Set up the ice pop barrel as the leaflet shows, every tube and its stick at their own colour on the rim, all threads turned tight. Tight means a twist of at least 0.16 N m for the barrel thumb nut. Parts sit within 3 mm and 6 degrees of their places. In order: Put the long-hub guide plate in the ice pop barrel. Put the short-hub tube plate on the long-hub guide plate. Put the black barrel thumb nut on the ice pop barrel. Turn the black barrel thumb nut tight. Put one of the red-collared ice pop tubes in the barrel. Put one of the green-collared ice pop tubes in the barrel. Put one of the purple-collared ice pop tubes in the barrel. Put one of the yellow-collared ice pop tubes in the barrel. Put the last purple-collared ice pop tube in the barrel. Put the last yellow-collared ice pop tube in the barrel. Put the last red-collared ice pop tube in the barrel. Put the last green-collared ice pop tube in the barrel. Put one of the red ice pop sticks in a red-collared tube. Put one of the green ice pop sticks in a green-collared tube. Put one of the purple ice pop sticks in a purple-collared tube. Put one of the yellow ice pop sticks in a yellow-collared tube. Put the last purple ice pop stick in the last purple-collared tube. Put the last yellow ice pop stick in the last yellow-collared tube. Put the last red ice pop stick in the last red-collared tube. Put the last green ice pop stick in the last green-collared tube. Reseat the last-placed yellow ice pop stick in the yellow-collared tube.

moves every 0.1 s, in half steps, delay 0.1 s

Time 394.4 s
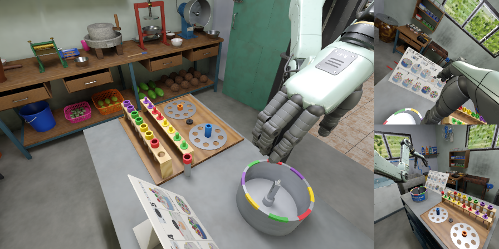C541 R551561312500600500410500457115t519487648i527625649m505626650r484626645e590567387

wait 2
Ri501500500m501500500r500488501
Ri502500500m502500500r500451492
Ri503500500m502500500r502430465
Rm502500500r503440438
Rr504472445
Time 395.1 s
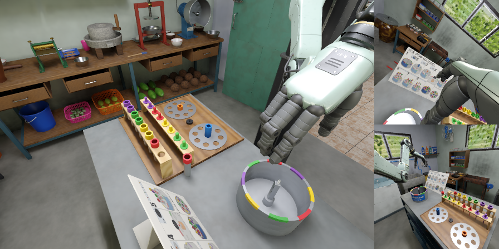C541 R551561312500600500410500457115t519487648i529625649m507626650r483576636e590567387

hold
Rr500500491
Ri500499500
R497504508t500504501i500494501m500496500
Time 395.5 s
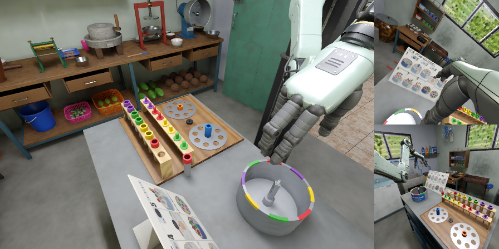C541 R551561312500600500410500457115t519487647i530625649m508626650r487548581e590567387

R490512521500498500500t500507501i500491501m500493500
R479526544500496500500t500510501i500489500m500490500
R469538565500494500500t500510500i500489500m500489500
R462544579500492500500t500510500i500490500m500489500
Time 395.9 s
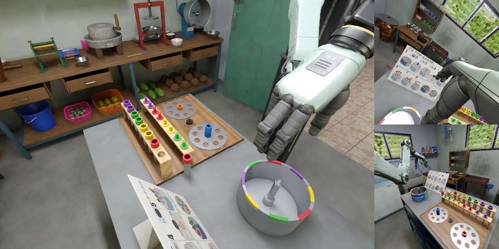C541 R549564317500600500410499456104t520494649i530615650m508619650r487548580e588571391

R460546585500492500500t500510500i500490500m500489500
R462548585502492498500t500511500i500489500m500489500
R464550585502492498500t500511500i500489500m500489500
R464550585502492500500t500511500i500489500m500489500
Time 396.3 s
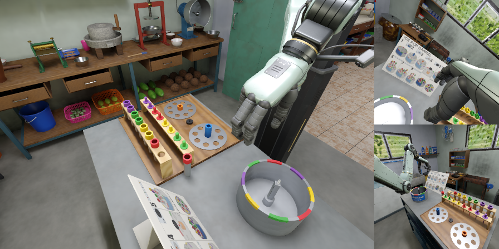C541 R541575336500600499413499450077t520507649i530602650m508605650r487548580e584584406

R466550587502492500500t500510500i500495500m500490500
R469548589500492500500t500503500i500496500m500495500
R469548589500492500500t500502500m500496500
R471550588502492500500t500503500
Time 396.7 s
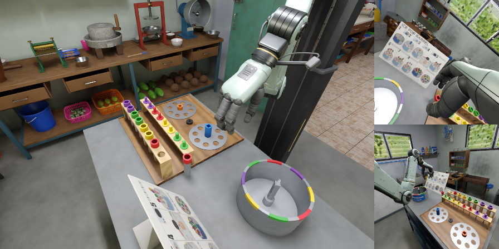C541 R534586355500600499417499444055t520519649i530592650m508592650r487548580e583595424

R475550588502492500500i500498500m500498500r500500499
R479550588500492500500t500511499i500495499m500495499r500500497
R481550590500492500500t499500500i501500500m501500500r500500499
R485550593502492500500t500499500m500501500r500500501
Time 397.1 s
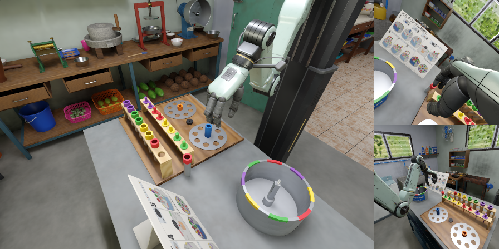C541 R528597375500600499421499439047t520523649i530589650m508589650r487548579e587602443

R489550593502492500500
R491552589500492500500i500501500
R492556587500492500500
R492564583502494500500
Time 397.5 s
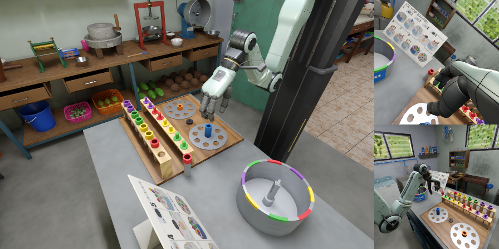C541 R525608396500600499425500434049t520522649i531590650m508590650r487548580e597606459

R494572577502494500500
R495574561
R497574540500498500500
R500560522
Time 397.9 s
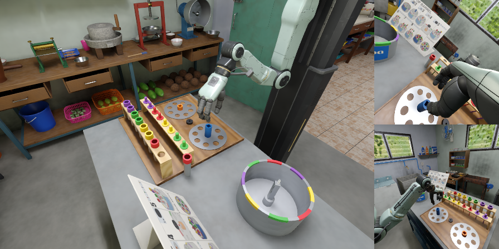C541 R524624412500600499428500430049t520522649i531590650m508590650r487548580e611607469

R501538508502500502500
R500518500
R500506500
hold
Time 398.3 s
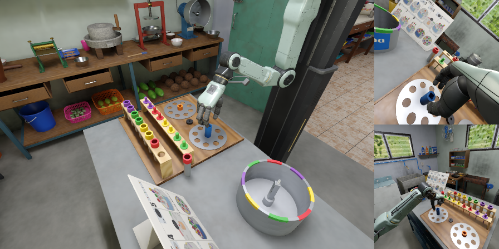C541 R524633415500600500429500430049t520522649i531590650m508590650r487548580e616607470

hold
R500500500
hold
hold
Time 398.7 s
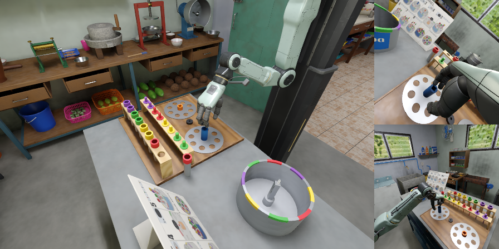C541 R524633415500600500429500430049t520522649i531590650m508590650r487548580e616607471

hold
R493494492500498500500
R485490483
R478492476500498500500
R476496472
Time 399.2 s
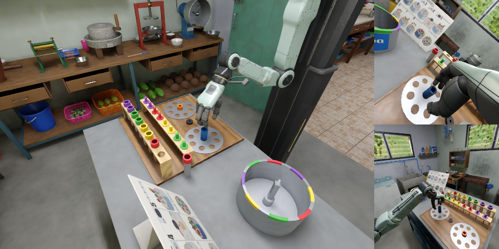C541 R522632414500600500429500429049t520522649i531590650m508590650r487548580e614607470

R485504481500498500500
R494510494
hold
hold
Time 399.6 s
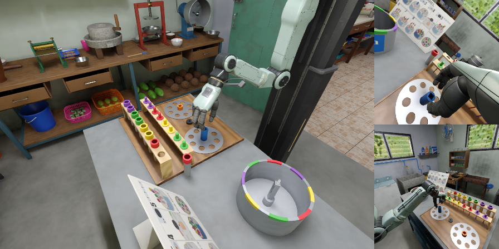C541 R519633410500600500430500428049t520522649i531590650m508590650r487548580e609607468

hold
hold
hold
hold
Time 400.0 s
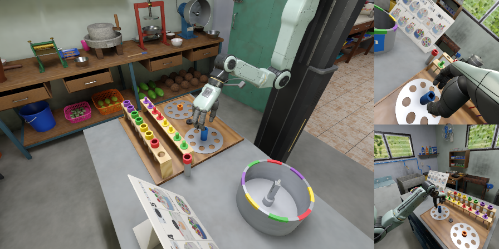C541 R519633410500600500430500428049t520522649i531590650m508590650r487548580e609607468

hold
R500516500t500504500i500496500m500497500
R500532500t500505500i500495500m500495500
R500536500t500505500i500495500
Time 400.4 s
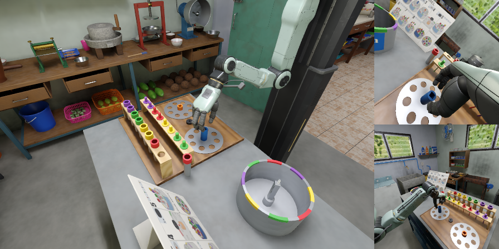C541 R519635410500600500430500428046t520523649i531588650m508589650r487548580e610607468

R500530500t500504500i500495500m500495500
R500524500t500504500i500495500m500495500
R502520502t500504500i500495500m500495500
R500514500t500504500i500495500m500495500
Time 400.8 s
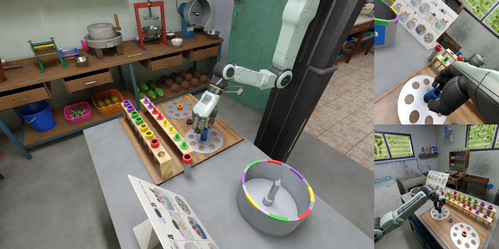C541 R519642410500600500430500428034t520529649i531582650m508583650r487548580e612607469

R500510500t500504500i500495500m500501500
Rt500504500i499500500
Rt500504500i500501500
Rt499505500
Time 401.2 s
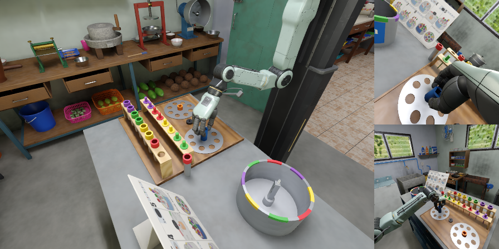C541 R519643410500600500430500428029t520533649i531579650m508583650r487548580e612607469

Rt499504500
Rt500504500
Rt500502499i499497499m500498499
R500486500t501508498i499494499m500495499r500500497
R502468498t501513496i499492498m500493498r500500496
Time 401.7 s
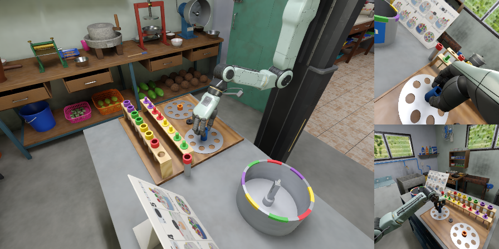C541 R519643410500600500430500428026t520537649i531580650m508584650r487548580e612607469

R509442485500496500500t502517494i499491497m500491497
R518418471500492500500t502519493i499491497m500491496r500500496
R530414452500486500500t502521493i498490497m500489496
R541422435500482498500t502523492i498489497r500500497
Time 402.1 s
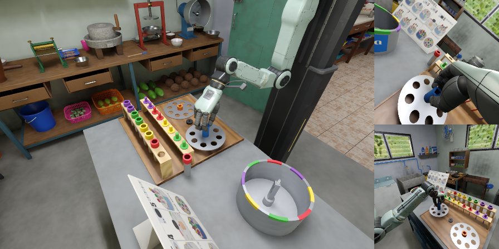C541 R521632407499600500432500426022t520539648i531578649m508582650r487548576e609607468

R548434424500480498500m500489496r500501497
R552444420500478498500r500501497
R556452418500478498500r500501497
R558456413498478498500r500501497
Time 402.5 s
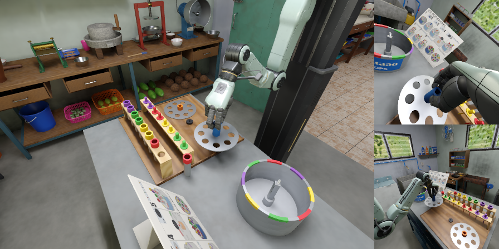C541 R531617391500600501444500417022t520539648i531578650m508582649r487549571e601607462

R558460411498476498500
R558464411498476498500
R558468411498476498500r499502499
R560470411498476500500
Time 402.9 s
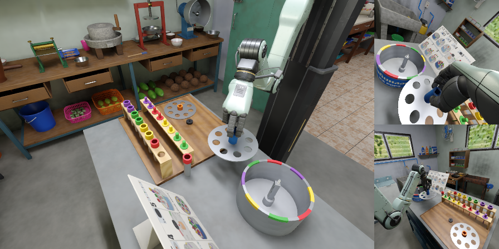C541 R543609372500600501459500409022t520539648i531578650m508582649r487550569e594605452

R560470411500476500500
R559472409498474498500
R559478407498474498500
R561486409498476498500
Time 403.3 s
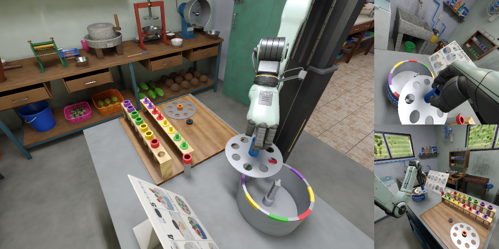C541 R556603352500600501477501403022t520539648i531578650m508582649r486552568e591602438

R556500418498478498500
R547516430498480500500
R529522458498488500500
R511520485
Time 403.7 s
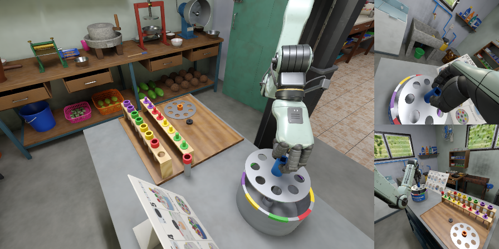C541 R567603334500600501493501400022t520539648i531578650m508582649r486552568e591598427

R502512498
hold
Rt501522493m500488496
R502498500
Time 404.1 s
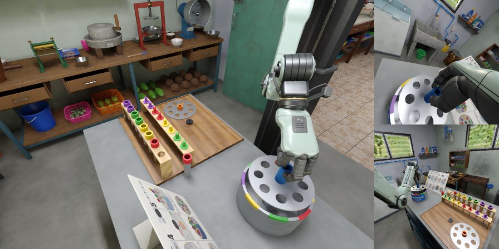C541 R569606332500600501495501400022t520539648i531578650m508582649r486552568e591598427

hold
hold
hold
hold
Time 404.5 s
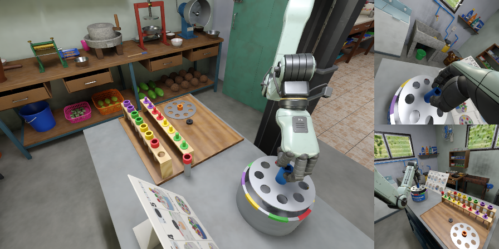C541 R569606332500600500495500400022t520539648i531578650m508582650r486552568e591598428

hold
R500506502498498500500
R498512506498498502500
R498518506498498502500
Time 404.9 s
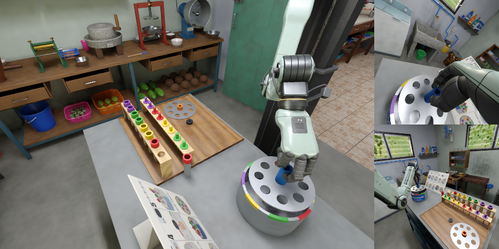C541 R569608332500600500496500400022t520539648i531578650m508582650r486552568e592598428

R500522504
R500522502
R500516500
hold
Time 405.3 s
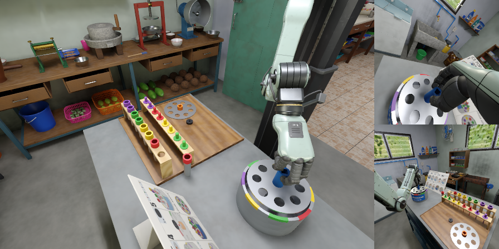C541 R569612332499600499496499400022t520539648i531578650m508582650r486552568e593600431

hold
hold
hold
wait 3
R500512500
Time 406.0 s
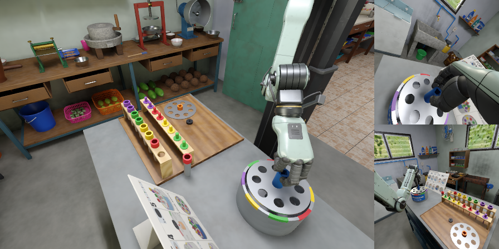C541 R569613332499600499496499400022t520539648i531578650m508582650r486552568e593600432

R500530500
R500550502
R500560502
R500562502
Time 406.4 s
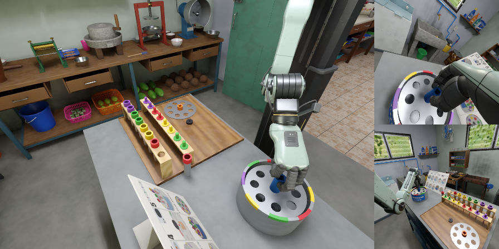C541 R569622332499600499496499400022t520539648i531578650m508582650r486552568e594601434

R500554502
R500536502
R500522502
R500510500
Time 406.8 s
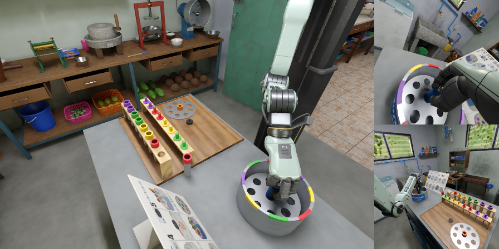C541 R569632332499600499496499400022t520539648i531578650m508582650r486552568e596603439

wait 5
Rt501511497i499495499m500494498
Rt500499500i500499500m500499500
Ri500501500m500501500
hold
Rt500500499i500501500m500501500
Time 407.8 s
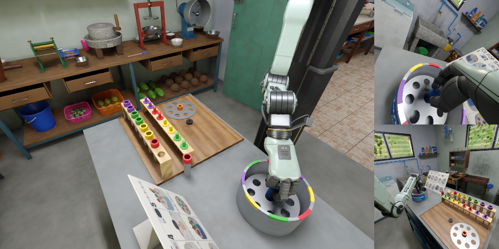C541 R569633332499600499496499400025t520537648i531579650m508584650r486552568e596603439

Rt500499500i500501500m500501500
Ri500502500m500502500
Rt500499500
hold
Rt500496500m500499500r500498504
Rm500498500r501497507
Rr501497508
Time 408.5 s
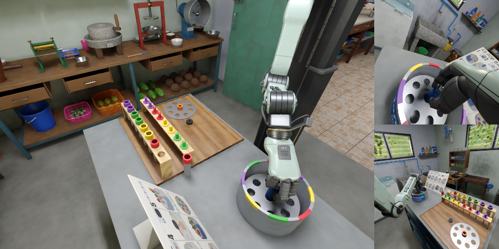C541 R569633332499600499496499400030t519534648i531581650m508585650r486551570e596603439

Rt500498500m500498500r500499506
R500492500t500495500i500504500m500502500r500500504
R500476502t500491500i500508500m500507500r500500503
R500450502t500491500i500509500m500509499
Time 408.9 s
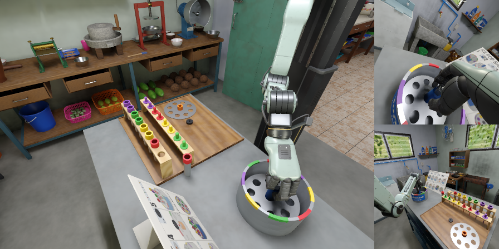C541 R569632332499600499496499400036t519529648i531583650m508585650r486549578e596603439

R500422500m500505500
R498406504m500501500r500500501
R493402515500502500500
R479426538502506500500m500499500
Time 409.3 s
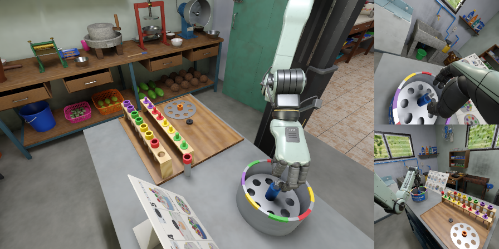C541 R569614333499600498496498400050t519522648i531591650m508592650r487549579e594601434

R459468565502510500500
R448500586502512500500
R445516592502514498500
R445522590502514498500
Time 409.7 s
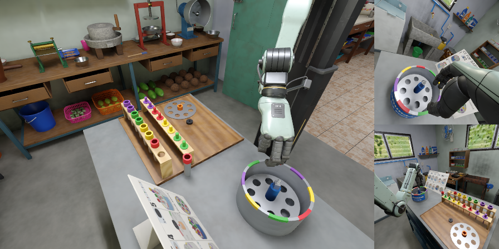C541 R560608348499600498488498401050t519522648i531591650m508591650r487549580e592602439

R444524588502514500500
R446524588502514500500
R447524590502514500500
R447522590502514500500
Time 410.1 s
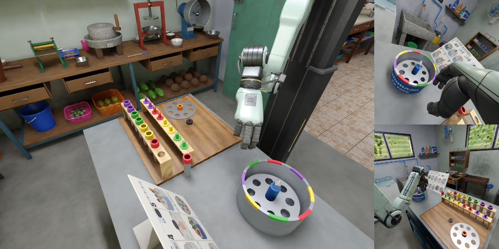C541 R548613368500600498477498403050t519522648i531591650m508591650r487549580e595605452

R445522590502514502500
R444524588502512502500
R446524588502514500500
R446522588502514500500
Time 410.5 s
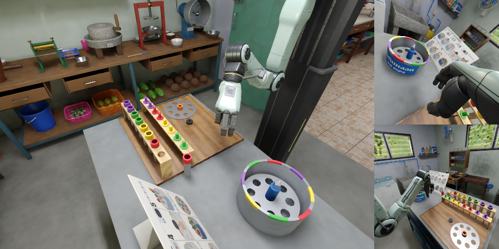C541 R536618388499600498468498405050t519522648i531591650m508591650r487549580e600607461

R445522590502514500500
R445524590502514500500
R445524590502514500500
R446524588504514500500
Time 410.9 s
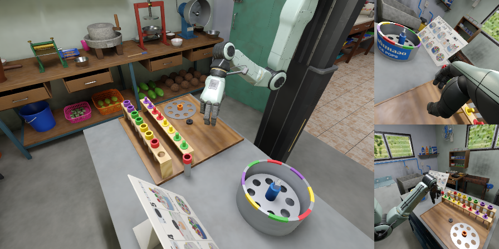C541 R524623408500600498458498409050t519522648i531591650m508591650r487549580e603607465

R446522588504514502500
R444522588502514502500
R445522590502514500500
R445522590502514500500
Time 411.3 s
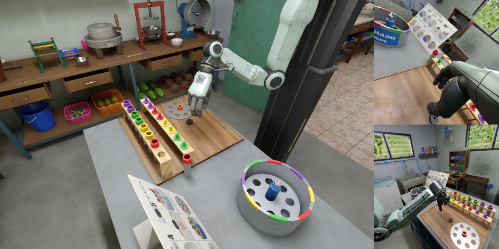C541 R513627428500600498449499414050t519522648i531591650m508591650r487549580e602607466

R444524588502514500500
R444524588504514502500
R447522590504514502500
R447522590502514500500
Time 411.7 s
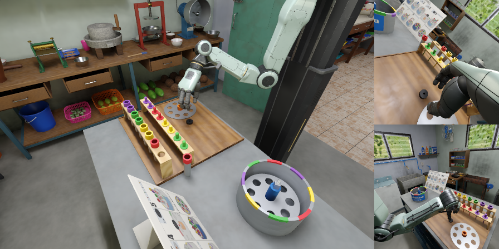C541 R501632448500600499440499420050t519522648i531591650m508591650r487549580e596607468

R444524588502514500500
R450532580502512500500
R463546563502510502500
R477546540502506502500
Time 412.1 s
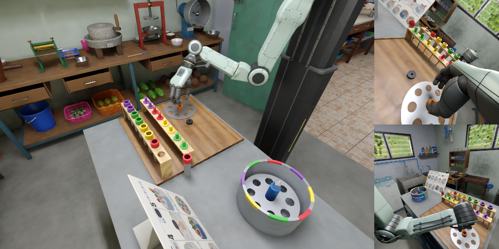C541 R490639467501600499433500426050t519522648i531591650m508591650r487549580e587605472

R489532517
R498518502502502502500
hold
hold
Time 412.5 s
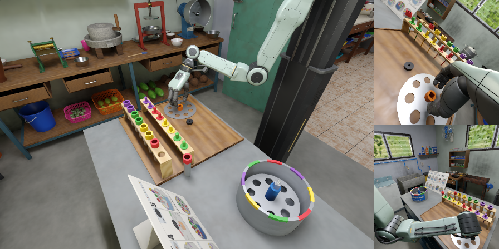C541 R488645470500600500431500428050t519522648i531591650m508591650r487549580e586605473

hold
hold
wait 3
R500510502t500503500i500497500m500497500
R500518502t500504500i500495500m500495500
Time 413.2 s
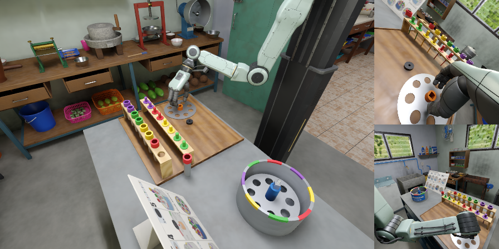C541 R488645470500600500431500428050t519522648i531591650m508591650r487549580e587605473

R500520500t500504500m500495500
R502518500t500504500i500495500m500495500
R502514500i500495500m500495500
R500510500t500503500i500495500m500495500
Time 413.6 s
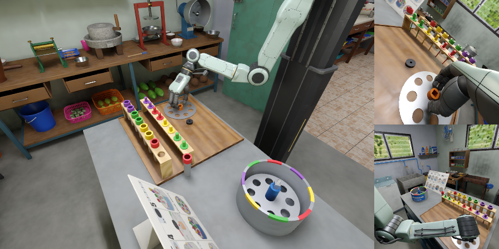C541 R488650470500600500431500428039t519526648i531585650m508585650r487549580e587605472

R500508500t500503500i500495500m500495500
R500506500t500503500i500495500m500495500
Rt500503500i500498500m500501500
Rt500504500i499501500m500501500
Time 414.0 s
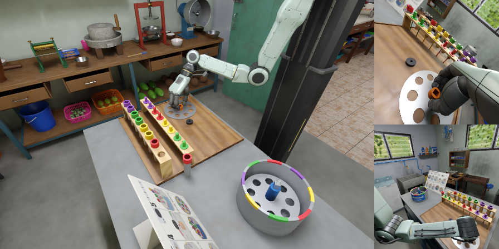C541 R488651470500600500431500428031t520530648i531579650m508580650r487549580e588605472

Rt500504500
Rt500504500
R500500500t500504500
Rt500504500
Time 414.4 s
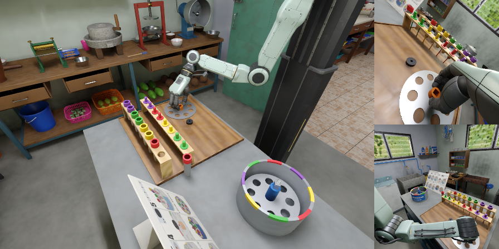C541 R488651470500600500431500428028t520534648i530581650m508581650r487549580e588605472

Rt500499500i500499500
Rt500507498i500495499m500495498r500500499
Rt501516495i499491498m500491497r500500496
Rt502524492i499487496m499488495
Rm499489496r500500496
R500498500r500500497
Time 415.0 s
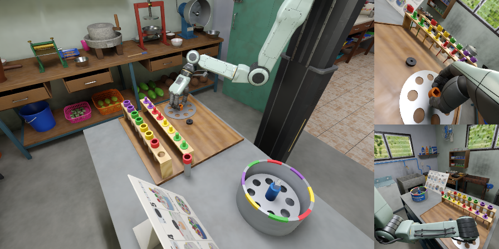C541 R488651470500600500431500428023t520537648i531579650m508579649r487549576e588605472

R500484498r500500497
R503468492500498500500m500489496r500501497
R518454469500494500500r500501497
R536446441500492500500
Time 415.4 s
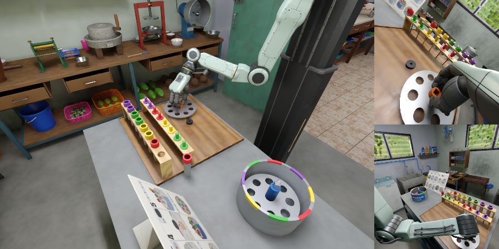C541 R489647469500600500432500427022t519537648i531578649m507579649r487549572e588605472

R548452424500490500500r500501497
R552462416500488498500
R554470412500486498500
R551474410498486500500t503522493r500501498
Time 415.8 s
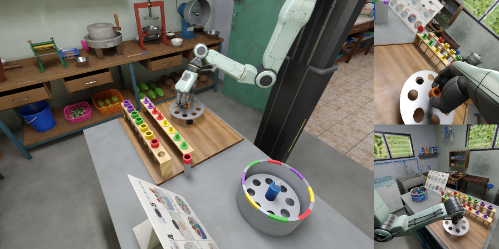C541 R499637451500600501438500422022t519537648i531578649m507579649r487551569e594606469

R553476410498486498500
R555476410498486498500
R553476410498486500500
R553476410498486500500
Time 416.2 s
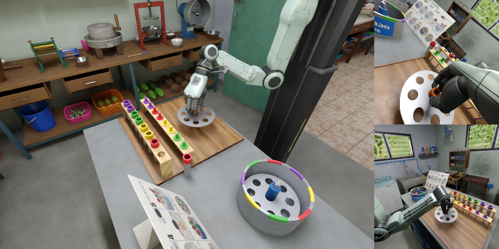C541 R511632431500600501447501415022t520537648i531578649m507579649r487551567e601607466

R552476412498486498500
R553478410498486498500
R553476410498486500500
R553476410498486500500
